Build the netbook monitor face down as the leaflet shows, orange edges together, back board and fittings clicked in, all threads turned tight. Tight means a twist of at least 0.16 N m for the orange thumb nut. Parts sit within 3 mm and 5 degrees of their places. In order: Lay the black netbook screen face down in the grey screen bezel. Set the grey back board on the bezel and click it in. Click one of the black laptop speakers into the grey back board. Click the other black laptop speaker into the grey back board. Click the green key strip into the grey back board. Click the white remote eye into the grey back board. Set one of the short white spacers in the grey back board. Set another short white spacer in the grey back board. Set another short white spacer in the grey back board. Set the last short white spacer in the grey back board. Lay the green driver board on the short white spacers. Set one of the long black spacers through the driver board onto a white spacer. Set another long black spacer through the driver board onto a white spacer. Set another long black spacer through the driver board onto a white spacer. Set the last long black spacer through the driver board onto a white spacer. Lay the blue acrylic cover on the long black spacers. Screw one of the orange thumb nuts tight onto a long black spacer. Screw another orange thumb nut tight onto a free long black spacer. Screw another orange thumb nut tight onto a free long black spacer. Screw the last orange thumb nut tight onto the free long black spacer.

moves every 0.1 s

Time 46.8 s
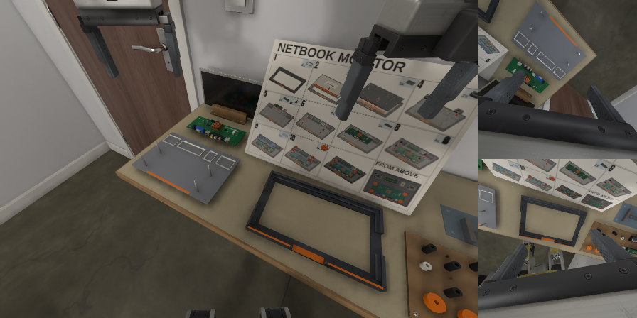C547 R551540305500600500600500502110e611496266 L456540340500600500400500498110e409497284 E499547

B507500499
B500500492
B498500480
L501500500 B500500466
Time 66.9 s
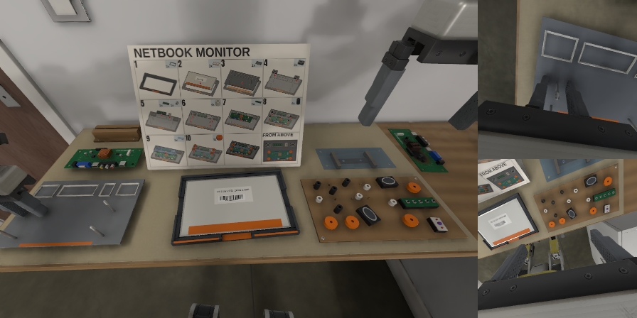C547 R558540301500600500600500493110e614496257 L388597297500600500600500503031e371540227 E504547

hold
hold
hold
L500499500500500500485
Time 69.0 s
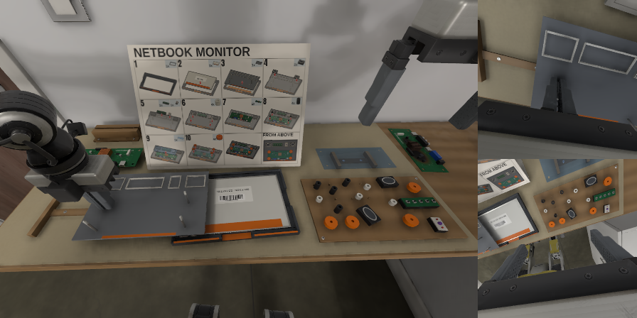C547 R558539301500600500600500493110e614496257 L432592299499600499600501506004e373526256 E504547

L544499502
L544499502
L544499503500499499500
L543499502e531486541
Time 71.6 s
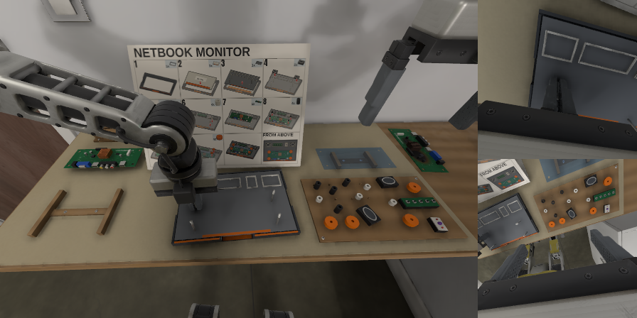C547 R558539301500600500600500493110e614496257 L476597301500600500600500509014e408517298 E504547

hold
L500500500500500500500
L500500500500500500510
hold
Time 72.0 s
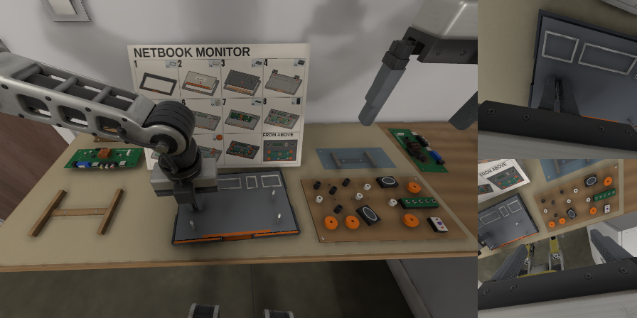C547 R558539301500600500600500493110e614496257 L476597301500600500600500509019e408518298 E504547

L500500500
hold
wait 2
L500499504
L500497508
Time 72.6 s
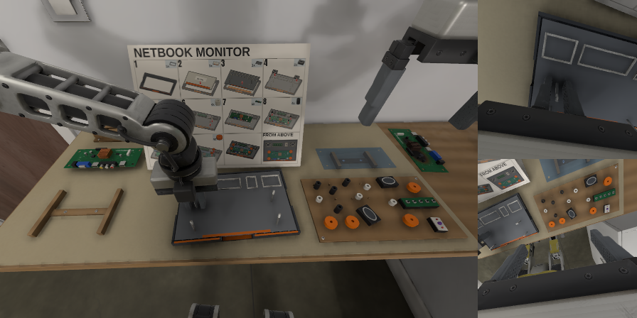C547 R558539301500600500600500493110e614496257 L476597303500600499600500509020e408518298 E504547

L505496511
L513495512
L525497507501500500500
L534499502e533496514
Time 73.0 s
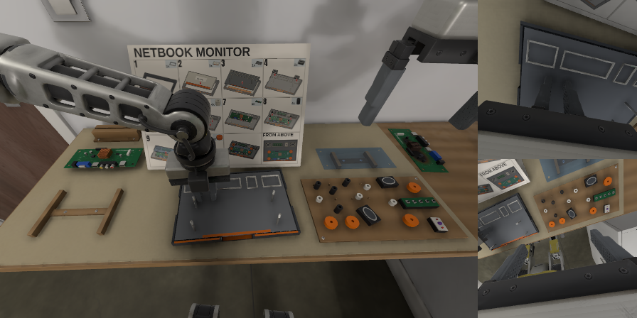C547 R558539301500600500600500493110e614496257 L484596306500600500600500509020e414517301 E504547

L538500499
L535501499
L525504498
L514507498
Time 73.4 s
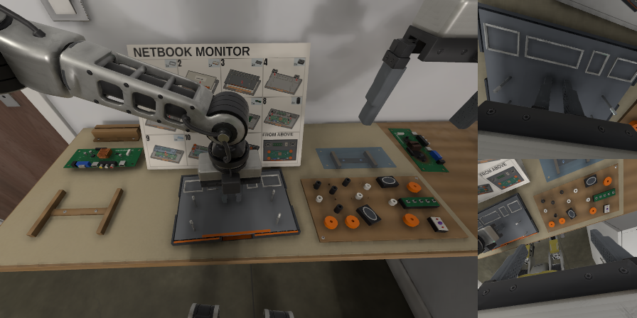C547 R558539301500600500600500493110e614496257 L496597306500600500600500509020e428517306 E504547

L506506499
L501504500
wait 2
L499504501
L499507501
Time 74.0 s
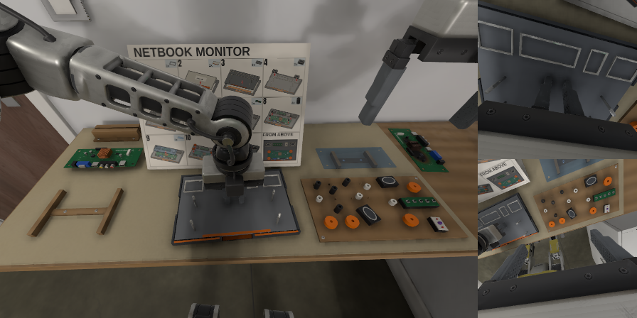C547 R558539301500600500600500493110e614496257 L497598306500600500600500509020e429518307 E504547

L499511501
L499515500
L499518500
L499519500
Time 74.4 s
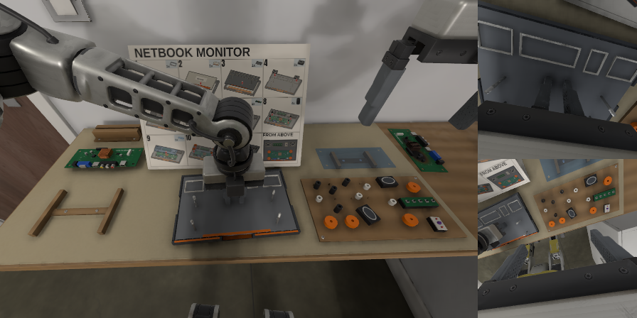C547 R558539301500600500600500493110e614496258 L498598306500600501600500509020e430519307 E504547

hold
hold
R501500503 L499516500
R503500504 L499512500
R509506506500499500500 L497504501
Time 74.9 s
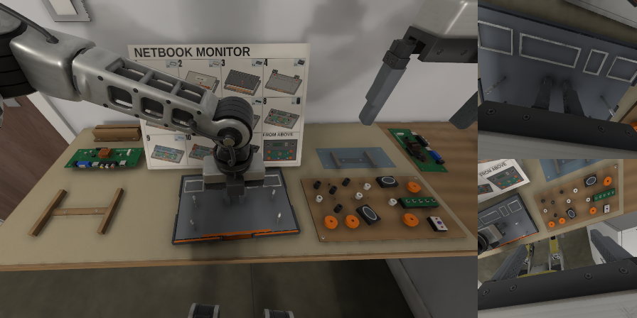C547 R558539301500600500600500493110e615496258 L498598306500600500600500509020e430518307 E504547

R515515508500498500491 L494495501
R520526511500497500500 L485486503500500500500
R524534513500497500487 L477480504
R527539513500497500500e512519494 L468483506500501500500
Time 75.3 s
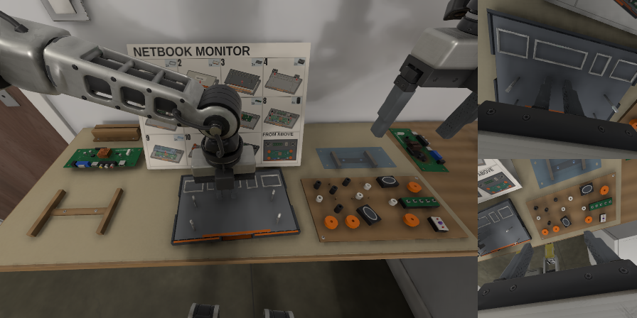C547 R566549305500600500600500497088e619504256 L492593307500600500600500509020e423516304 E504547

R528540514500497500488 L460489507
R527540514500496500500 L452494509500501500500
R527540514500496500487 L447497510
R527540514501497500500 L446498511500501500500e455501469
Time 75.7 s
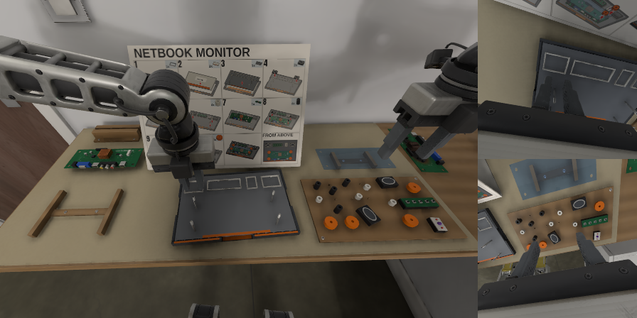C547 R578567311499600499600501503063e623512254 L472590310501600500600499507020e404516295 E504547

R528540514501497499492 L446499512500501501503
R527539514500497499500e502511501 L448498515500501501500
R525538513500497500500e501508502 L449498519500501501505
R519533510501497500500 L450499522
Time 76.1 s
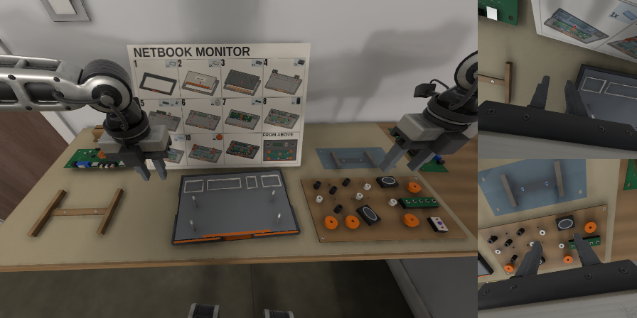C547 R590584317500600500600500507055e624518254 L449589317500600500600500506028e388517281 E504547

R514527507 L452499525500501500506
R507517504 L452499527
R502510501 L453499529500501500504
L454499529
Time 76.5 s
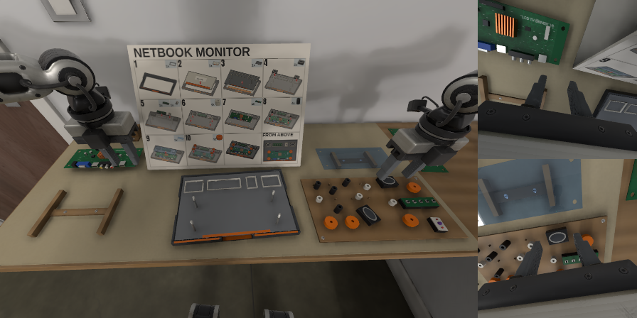C547 R594593319500600500600500509055e624520255 L428588328501600500600499505038e382521274 E504547

R500501500 L455499528500501501500e499499498
L460501524
L467503521501501501500
L475505516
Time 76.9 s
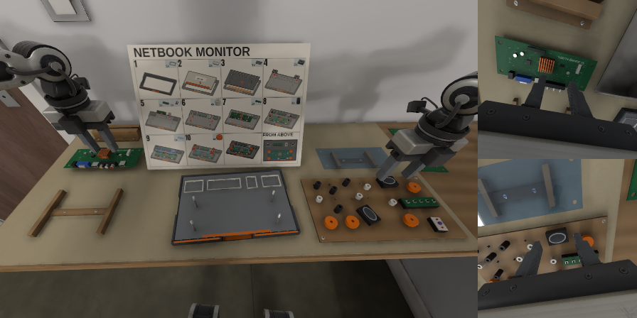C547 R594593319500600500600500509055e624520255 L411589339500600499600500504038e382521274 E504547

L483505511501501500503
L491505506
L497504502
hold
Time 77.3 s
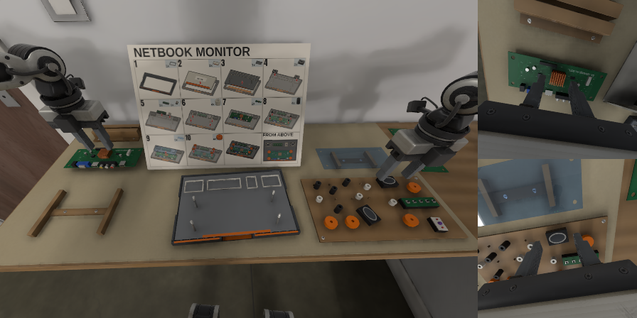C547 R594593319500600500600500509055e624520255 L406591342500600500600500503041e383522275 E504547

L500501500
hold
hold
R500504500
R500507500
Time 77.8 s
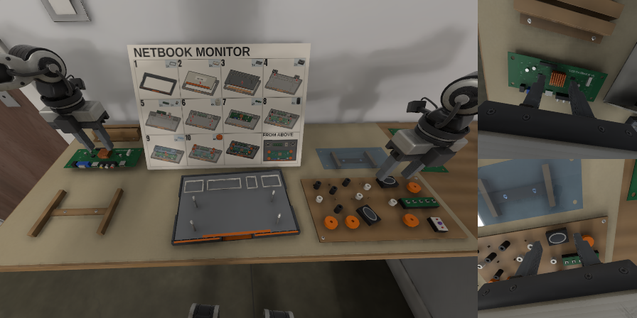C547 R594593319500600500600500509055e624520255 L406591342500600500600500503041e383522275 E504547

R500510500
R500511500
R500510500
R500507500
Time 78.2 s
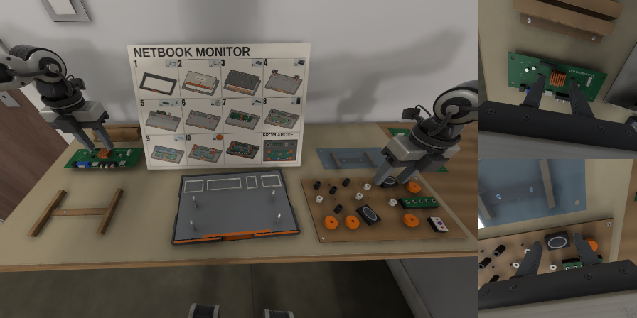C547 R594598319500600500600500509055e623522256 L406591342500600500600500503041e383522275 E504547

hold
hold
R500500500500499500472
hold
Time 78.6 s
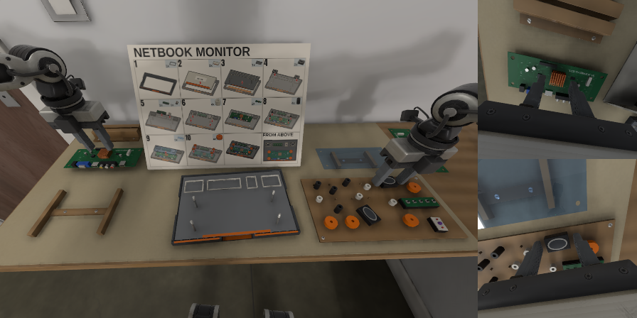C547 R594598319500600500600500509040e623522256 L406591342500600500600500503041e383522275 E504547

hold
hold
R500500500500500500490
R500500500500500500490
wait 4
R500497500
R499492500
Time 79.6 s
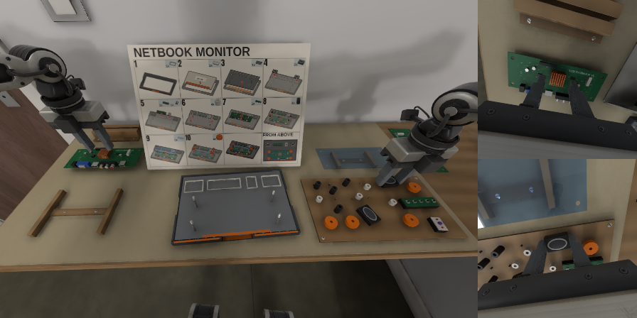C547 R594598319500600500600500509038e623522256 L406591342500600500600500503041e382522275 E504547

R493488500
R484487500
R470489499
R459493499e489490519
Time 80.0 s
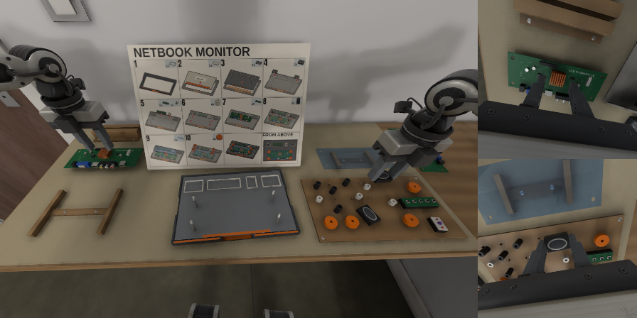C547 R584593319500600500600500509038e622520258 L406591342500600500600500503041e382522275 E504547

R452496498e485488524
R448498498
R447499498
R447499499
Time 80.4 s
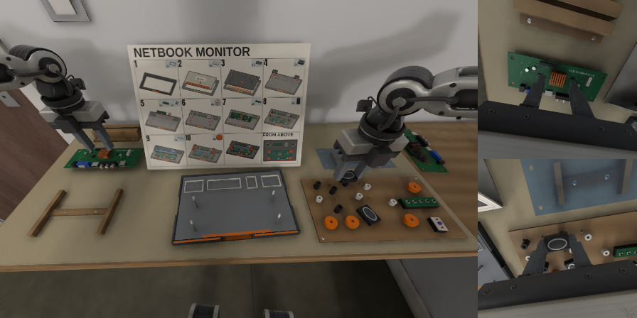C547 R562592318500600500600500509038e614516270 L406591342500600500600500503041e382522275 E504547

R447499498
R448499498e470492529
R448498498
R448498499
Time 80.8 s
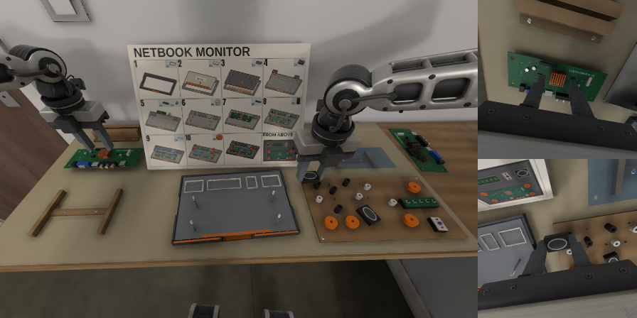C547 R539591317500600500600500509038e601513283 L406591342500600500600500503041e383522275 E504547

R447499499
R447499498
R448498498e458497520
R448498499e454498518
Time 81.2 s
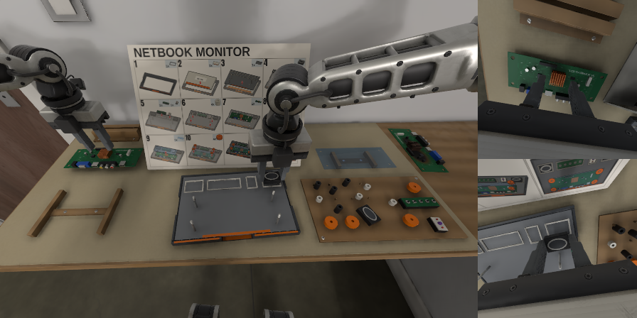C547 R516591317500600500600500509038e583512294 L406591342500600500600500503041e382522275 E504547

R447498499e454500515
R448499498e453503512
R448499498e453505509
R448498499e451506506
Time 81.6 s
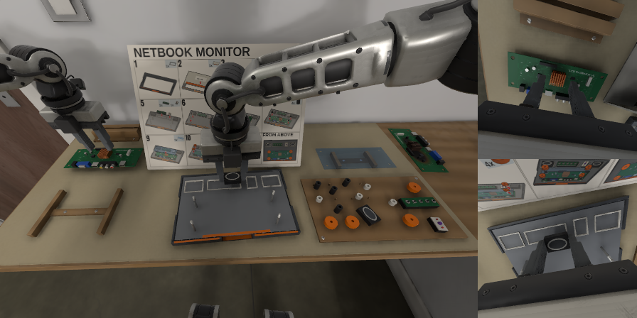C547 R493590316500600500600500509038e563513299 L406591342500600500600500503041e383522275 E504547

R449499499500501500500e453506502
R452500498e455507499
R462503499
R473506499
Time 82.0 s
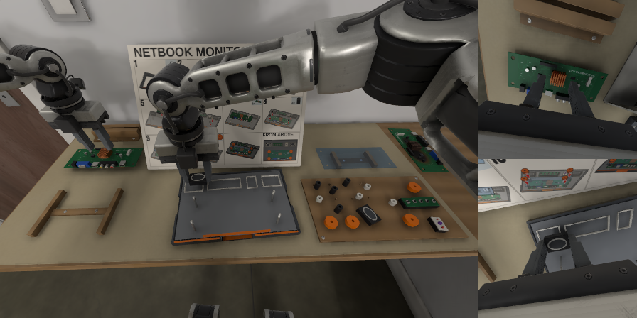C547 R475591315501600500600499508038e544516299 L406591342500600500600500503041e383522275 E504547

R485507500
R494506500
R499504500
hold
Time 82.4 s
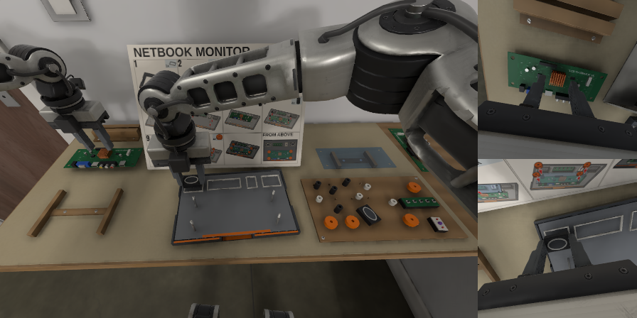C547 R472593315500600500600500508038e540519299 L406591342500600500600500503041e382522275 E504547

hold
hold
R501503501
R501507501
R501509501
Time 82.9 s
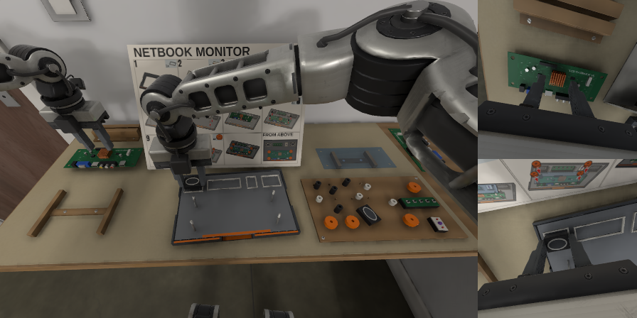C547 R472595315500600500600500508038e540520299 L406591342500600500600500503041e383522275 E504547

R501510500
R501511500
R500512500
R500515500
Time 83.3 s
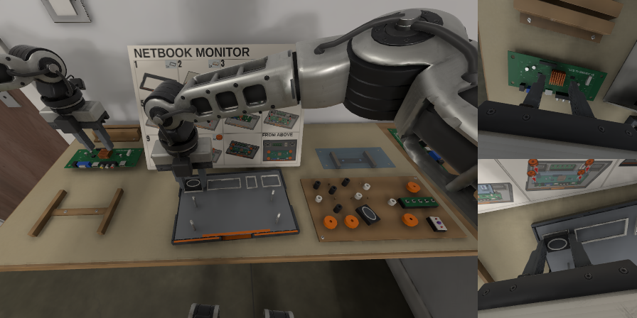C547 R472597316500600501600500508038e539521300 L406591342500600501600500503041e382522276 E504547

R500518500
hold
hold
R501513500
R501507500
